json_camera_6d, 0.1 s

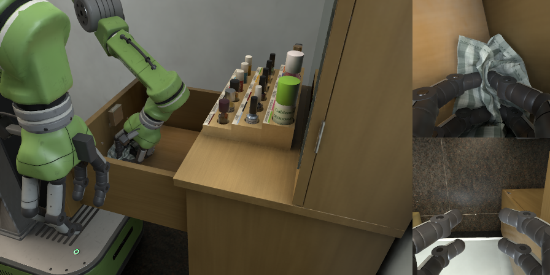R -186 102 466, -1 82 57, 30 -54 78, 37, tips 19 -27 147, 18 27 147, -18 26 147, -18 -27 146. L -213 50 881, -51 61 61, -70 -70 12, 0, tips 19 11 146, 18 -6 143, -18 3 137, -18 18 147. Base. Camera 564, 1 -82 -57
{"right": {"position": [-0.186, 0.102, 0.466], "rotation": [-0.953, -0.183, 0.243, 0.304, -0.544, 0.782], "gripper": 0.037, "thumb": [0.019, -0.027, 0.147], "index": [0.018, 0.027, 0.147], "middle": [-0.018, 0.026, 0.147], "ring": [-0.018, -0.027, 0.146]}, "left": {"position": [-0.213, 0.050, 0.881], "rotation": [-0.502, 0.368, -0.783, -0.700, -0.705, 0.117], "gripper": 0.000, "thumb": [0.019, 0.011, 0.146], "index": [0.018, -0.006, 0.143], "middle": [-0.018, 0.003, 0.137], "ring": [-0.018, 0.018, 0.147]}, "base": [0.000, 0.000, 0.000]}

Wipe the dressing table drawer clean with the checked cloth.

{"right": {"position": [-0.186, 0.103, 0.465], "rotation": [-0.953, -0.184, 0.242, 0.304, -0.546, 0.780], "gripper": 0.037, "thumb": [0.019, -0.027, 0.147], "index": [0.018, 0.027, 0.147], "middle": [-0.018, 0.026, 0.146], "ring": [-0.018, -0.027, 0.146]}, "left": {"position": [-0.233, 0.081, 0.857], "rotation": [-0.471, 0.285, -0.835, -0.695, -0.702, 0.153], "gripper": 0.000, "thumb": [0.019, -0.021, 0.127], "index": [0.018, 0.032, 0.116], "middle": [-0.018, 0.027, 0.122], "ring": [-0.018, -0.029, 0.116]}, "base": [0.000, 0.000, 0.000]}
